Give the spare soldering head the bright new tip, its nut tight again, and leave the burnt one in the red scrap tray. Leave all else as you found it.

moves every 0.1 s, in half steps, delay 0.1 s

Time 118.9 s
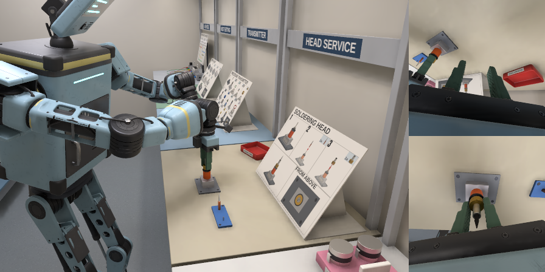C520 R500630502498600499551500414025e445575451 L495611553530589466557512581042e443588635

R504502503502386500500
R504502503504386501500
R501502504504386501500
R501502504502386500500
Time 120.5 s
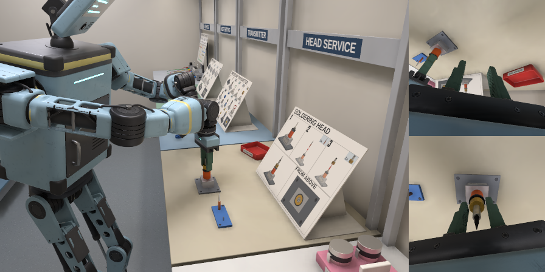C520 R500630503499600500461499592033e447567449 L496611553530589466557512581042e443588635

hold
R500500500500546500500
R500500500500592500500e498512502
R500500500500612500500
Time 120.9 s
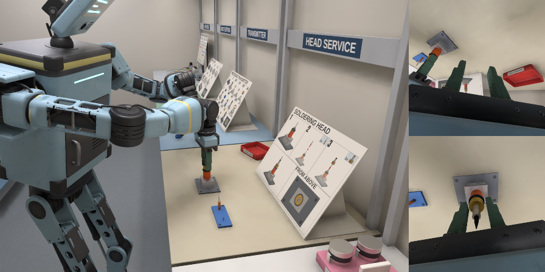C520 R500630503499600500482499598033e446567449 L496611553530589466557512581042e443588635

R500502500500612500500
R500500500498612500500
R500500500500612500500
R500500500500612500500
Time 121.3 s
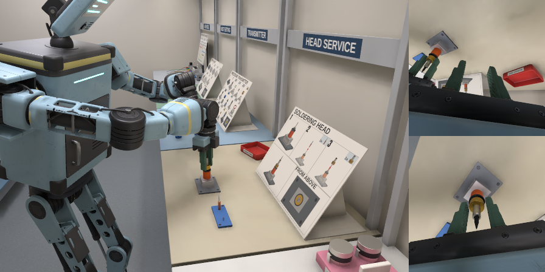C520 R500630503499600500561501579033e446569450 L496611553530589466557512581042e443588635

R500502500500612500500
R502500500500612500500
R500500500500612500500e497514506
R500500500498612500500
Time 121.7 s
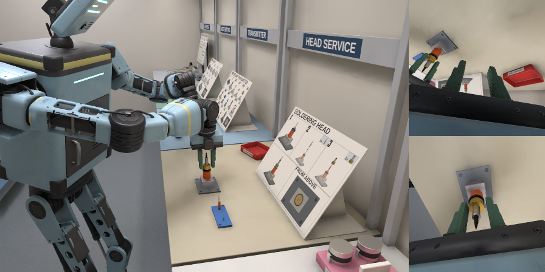C520 R500630502499600501600501508033e446571450 L496611553530589466557512581042e443588635

R500500502498610500500
R500500500500612500500
R500500500500612500500
R500500500500612500500
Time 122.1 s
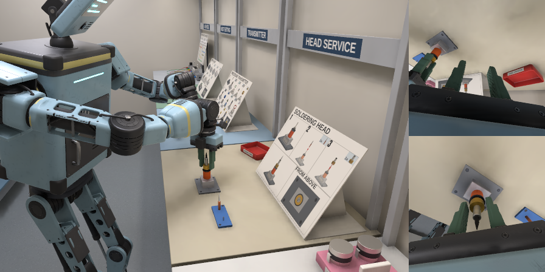C520 R500630503499600500573501432033e445573451 L496611553530589466557512581042e443587635

R500500500500612500500e497518506
R500500500498612500500
R500500500498610500500
R502498500500612500500
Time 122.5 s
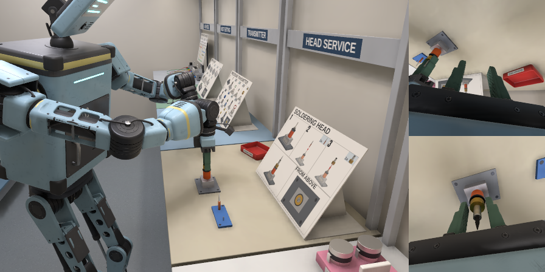C520 R500630503499600500499500400033e444577452 L495611553530589466557512581042e443588635

R500500500500612500500
R500500500498612500500
R500500500500612500500
R500500500500612500500
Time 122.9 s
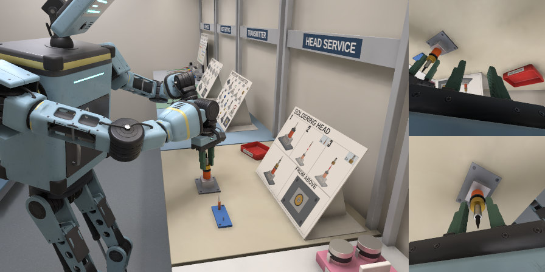C520 R500630503499600500425499433033e443579453 L496611553530589466557512581042e443588635

R500500500500612500500e492520513
R500498500500612500500
R500500500500604500500
R500502500500564502500
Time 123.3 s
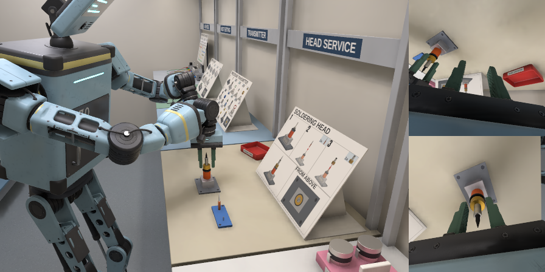C520 R500630502499600501400499510033e442583455 L496611553530589466557512581042e443587635

R500502500500524502500
hold
R500498500500500500481
hold
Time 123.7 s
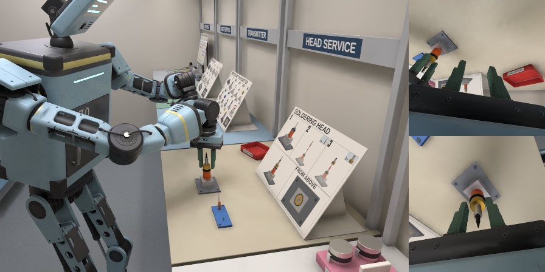C520 R500630502498600500404498529032e441584456 L496611553530589466557512581042e443587635

hold
hold
R504500501500492498500
R504500501500452498500
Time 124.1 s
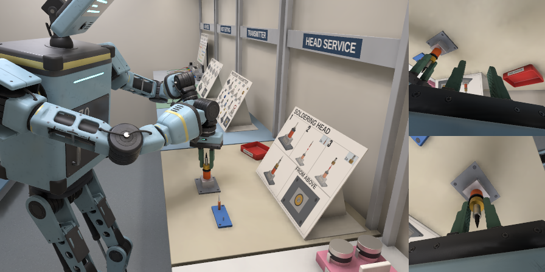C520 R500630503498600501404498529025e441584456 L495611553530589466557512581042e443587635

R502500500500410498500
R502500500500390498500
R502500500500388498500
R504500501500388498500
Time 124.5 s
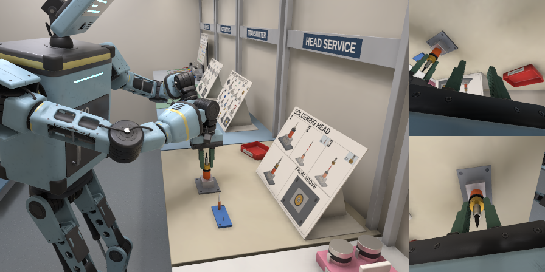C520 R500630503498600500406498465025e442581454 L495611553530589466557512581042e443587635

R504500501502386498500
R504500501502386498500e503492490
R504500501502388498500
R504500501502388498500
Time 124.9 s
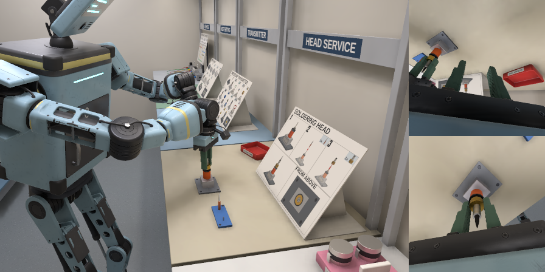C520 R500630502498600500463499407025e443578453 L495611553530589466557512581042e443588635

R502502500502386498500
R502502500502386500500
R502502500502388500500
R502502500502388500500
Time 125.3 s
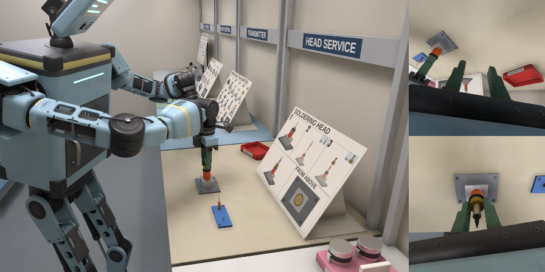C520 R500630502498600499544500410025e445575451 L495611553530589466557512581042e443588635

R502502502502388500500
R502502502502388500500
R502502502502386502500e502496498
R502502502502386502500
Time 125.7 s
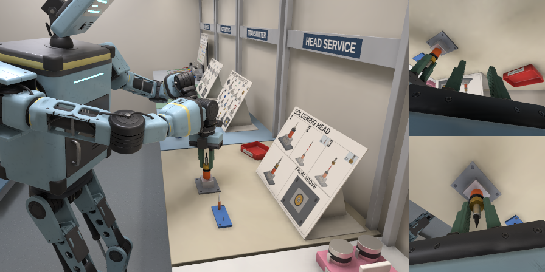C520 R500629502499600500596501472025e445572450 L495611553530589466557512581042e443588635

R502502502502388502500
R500502502502388500500
R500502502502388500500
R500502502502386502500
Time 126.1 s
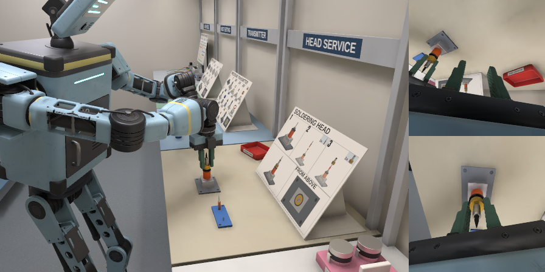C520 R500629502499600500585501552025e446570449 L495611553530589466557512581042e443588635

R500502502502386502500
R500502502500388500500
R500502500500388500500
R500502500502388500500
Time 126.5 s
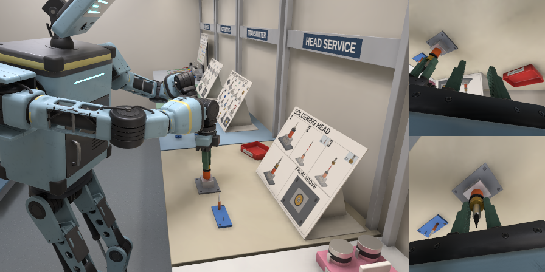C520 R500629503499600500519500598025e447568449 L495611553530589466557512581042e443588635

R500502500502396500510
R500502500502434500508
R500504500500476502500
R500500500500496500500
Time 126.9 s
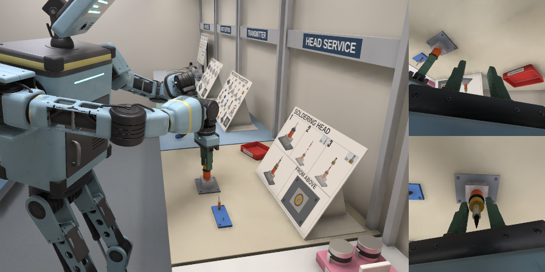C520 R500630503499600500459499591033e447567449 L495611553530589466557512581042e443588635

R500498500500500500500
hold
R500500500
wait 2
R500502500500546500500e496510501
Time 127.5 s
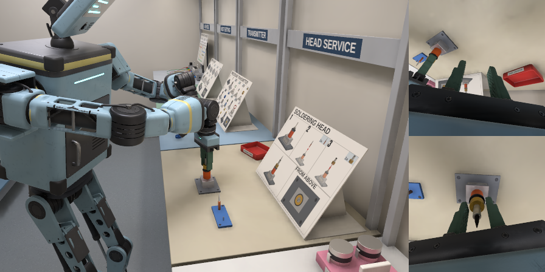C520 R500629503499600500459499591033e447566449 L496611553530589466557512581042e443588635

R500502500500592500500
R500500500500610500500
R500500500498612500500
R500500500498612500500
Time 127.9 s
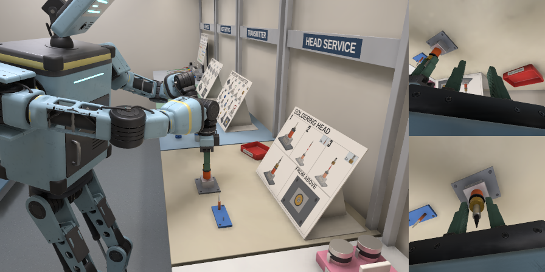C520 R500630503499600501512500599033e446568450 L496611553530589466557512581042e443588635

R500500502498612500500
R500500500500612500500
R500500500500612498500
R500502500498612498500e496516501
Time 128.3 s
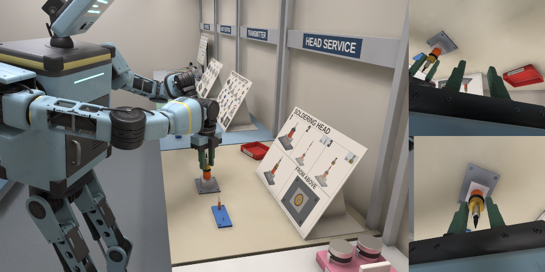C520 R500630503498600500581501558033e446569450 L496611553530589466557512581042e443588635

R500500500498612500500
R500500500500612500500
R500500500500612500500
R500502500500612500500
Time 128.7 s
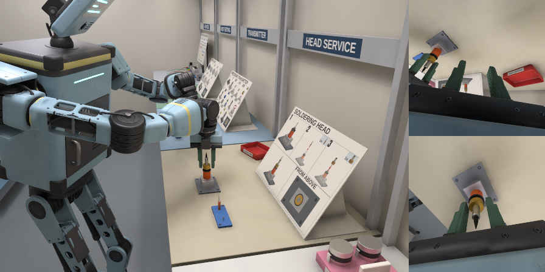C520 R500630503499600500598501479033e445572450 L496611553530589466557512581042e443588635

R500500500500612500500
R500500500498612500500
R500500500498612500500
R500500500498612500500e495518505
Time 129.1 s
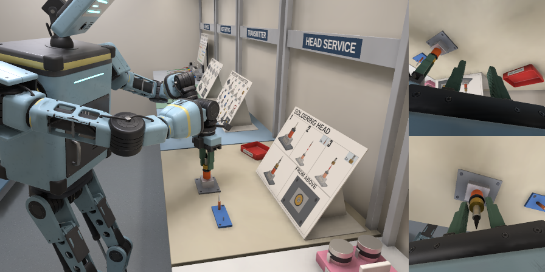C520 R500630502499600500550501413033e445574451 L496611553530589466557512581042e443588635

R502500500500612498500
R500500500500612498500
R500498500500612500500
R500500500500612500500
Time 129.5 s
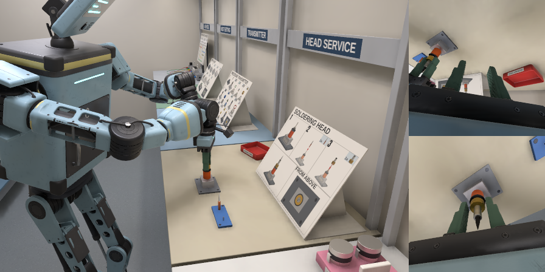C520 R500630503499600500470500405033e444578452 L496611553530589466557512581042e443588635

R500502500500612500500
R500500500498612500500
R502500500500612500500e492518517
R500500500500612500500
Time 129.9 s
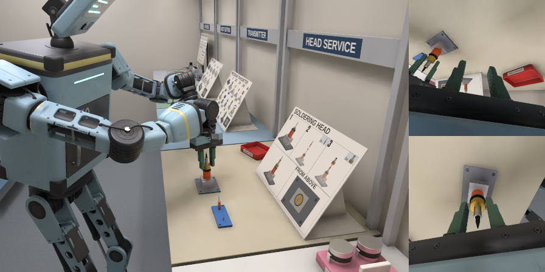C520 R500630502499600500409499459033e443580453 L496611553530589466557512581042e443588635

R500500500500606500500
R500502500500566500500
R500500500500524500500
hold
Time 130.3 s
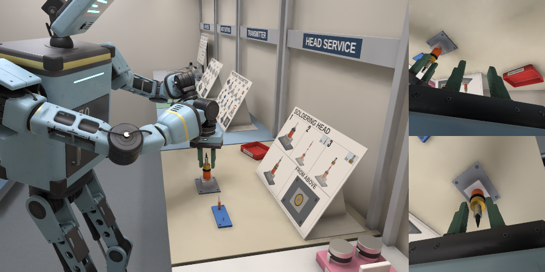C520 R500630502499600500404499527033e441584455 L496611553530589466557512581042e443588635

R500500500500500500481
hold
hold
hold
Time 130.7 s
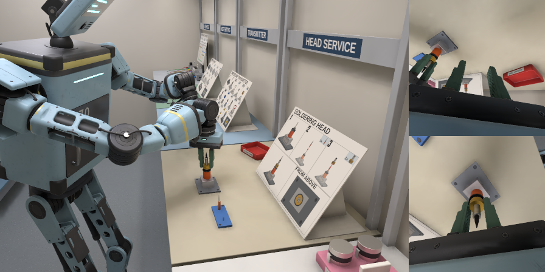C520 R500630503499600500404499529025e441584455 L495611553530589466557512581042e443588635

R504500501500492500500
R504500501500452500500
R502500500500412500500
R502502500500392500500
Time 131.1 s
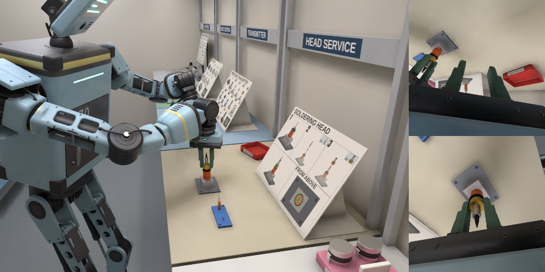C520 R500630503499600500401499515025e442583455 L495611553530589466557512581042e443588635

R502502500500386500500
R502502500500386500500
R504502501500386500500
R504502501500386500500
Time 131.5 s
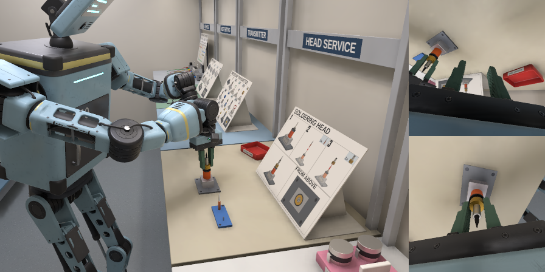C520 R500630503499600500421499439025e443579453 L495611553530589466557512581042e443587635

R504502501500386500500
R502502500500386500500e503492494
R502502500502386500500
R502502500502386500500
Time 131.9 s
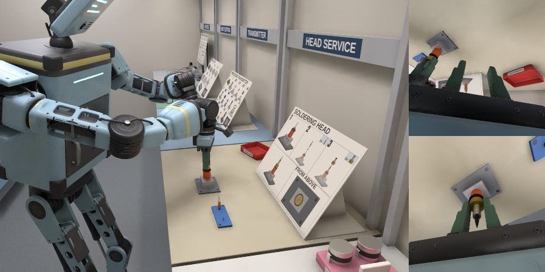C520 R500630502499600500492500400025e444576452 L495611553530589466557512581042e443588635

R502502500500386500500
R502502500502386500500
R502504502502386500500
R502504502502386500500
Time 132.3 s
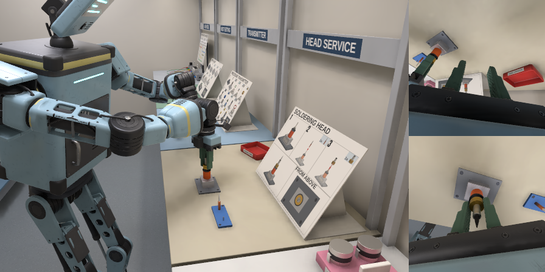C520 R500629502499600500569501427025e445573450 L495611553530589466557512581042e443588635

R502504502502386500500
R502504502500386502500
R502504502500386502500
R502504502502386502500e500498500
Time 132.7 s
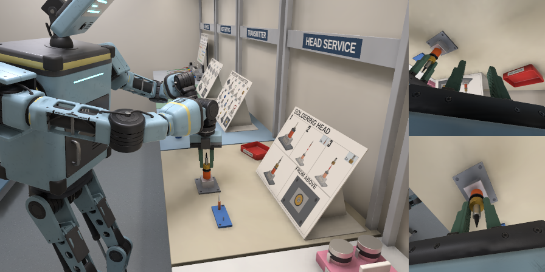C520 R500629502499600500600501502025e446570450 L495611553530589466557512581042e443588635

R500504502502386502500
R500504502502386502500
R500504502500386500500
R500504500500386500500
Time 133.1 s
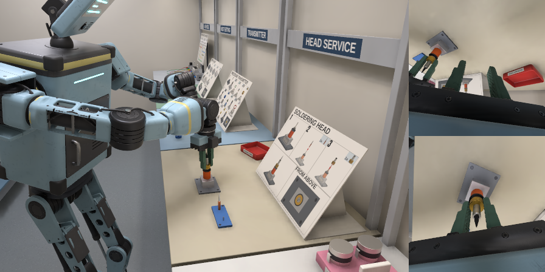C520 R500629502499600500566501576025e446569450 L495611553530589466557512581042e443588635

R500504500500386502500
R500504500500386502500
R500504500502394502510
R500504500500432502508
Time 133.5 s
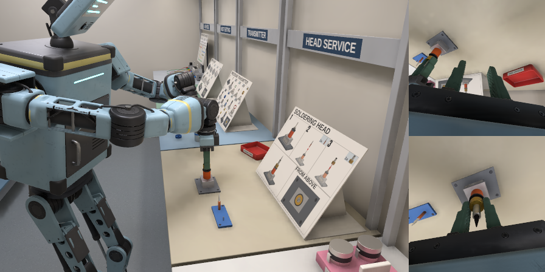C520 R500629503499600500488500599025e447567449 L495611553530589466557512581042e443588635

R500504500500474500500
hold
hold
hold
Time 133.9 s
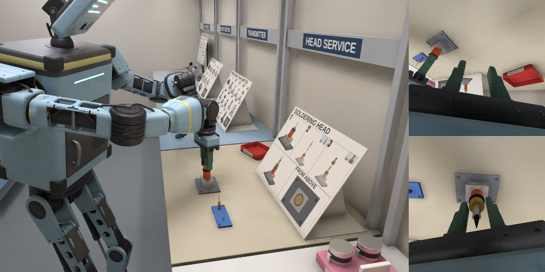C520 R500630503499600500459500591033e447566449 L496611553530589466557512581042e443588635

hold
R500500500500544500500
R500500500500588500500
R500500500500606500500e497512504
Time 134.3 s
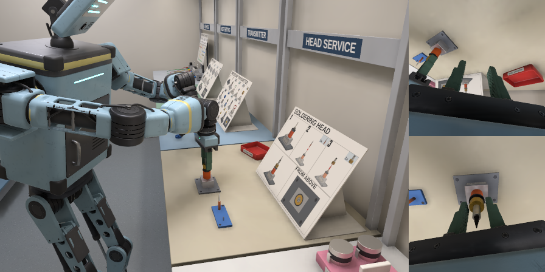C520 R500629503499600500480500598033e447567449 L496611553530589466557512581042e443588635

R500500500500608500500
R500502500500608500500
R500502500498608500500
R500500500498608500500
